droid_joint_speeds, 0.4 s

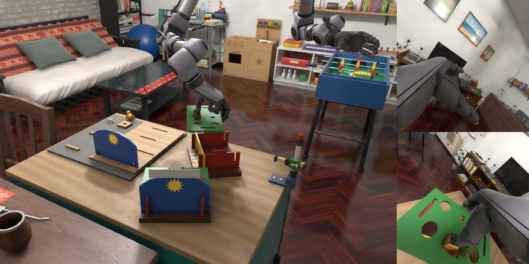R joints -3 32 102 66 -84 -69, 387 -334 977, 0 -1 -100, 25 97 -1, 68, tips 15 5 124, 24 89 125, 5 89 125, -12 43 56, -28 40 51. L joints -28 15 138 155 25 -69, 431 186 1213, 83 -52 -18, -55 -81 -21, 96, tips 15 12 123, 26 -105 124, 5 -106 125, -16 -106 122, -40 -102 103. Torso joints 664. Base. Camera 1343 -676 1443, -85 26 -46, 29 96 2

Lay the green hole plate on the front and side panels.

[0.01, -0.11, -0.07, -0.09, -0.02, -0.11, 0.44, 0.000, 0.000, 0.000, 0.000, 0.000, 0.000, 0.000, 0.000, 0.000, 0.000, 0.000, 0.000, 0.000, 0.000, 0.000, 0.00, 0.01, 0.00, 0.00, 0.00, 0.01, 0.00, 0.000, 0.000, 0.000, 0.000, 0.000, 0.000, 0.000, 0.000, 0.000, 0.000, 0.000, 0.000, 0.000, 0.000, 0.000, 0.000, 0.000, 0.000, 0.000]
